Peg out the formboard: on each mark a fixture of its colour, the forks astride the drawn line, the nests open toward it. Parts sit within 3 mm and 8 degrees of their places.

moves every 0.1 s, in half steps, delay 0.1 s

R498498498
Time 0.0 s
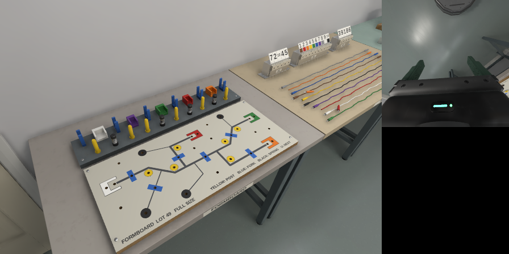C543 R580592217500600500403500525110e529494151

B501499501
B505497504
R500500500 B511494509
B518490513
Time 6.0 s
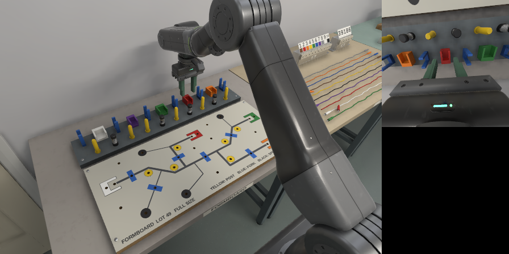C543 R498636442500600500417500444040e524537363

hold
hold
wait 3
R502496498
hold
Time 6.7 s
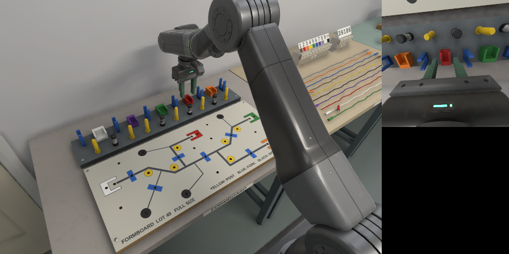C543 R498637442500600500417500444040e524537363

hold
hold
R500520498
R498538496
R498538496
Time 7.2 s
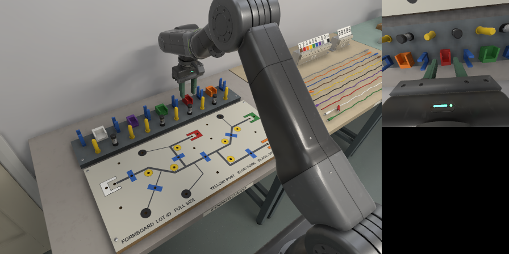C543 R498640442500600500417500444040e523539364

R500524498
R502512498
hold
R500498498
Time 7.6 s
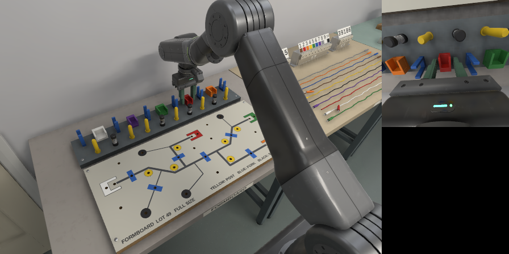C543 R498645442500600500417500444040e523540365

R500498498500502500460
hold
hold
hold
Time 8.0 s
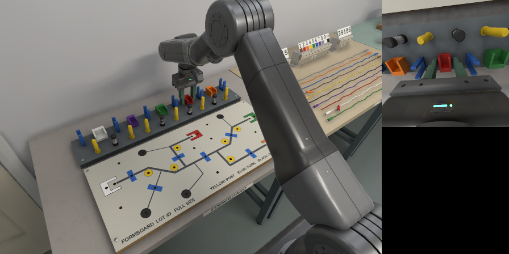C543 R498645442500600500416500445036e523540365

hold
hold
R500494498
R500480498
R500462498
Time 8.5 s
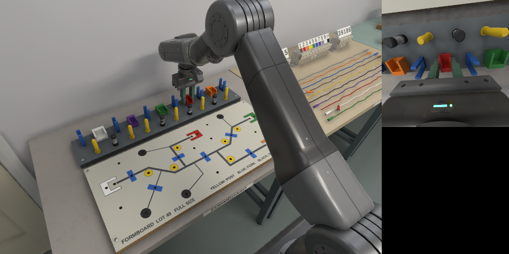C543 R498644442500600500416500445027e523540364

R502448496500512500500
R502446492500526500500
R502446486500534500500
R504452476500536500500
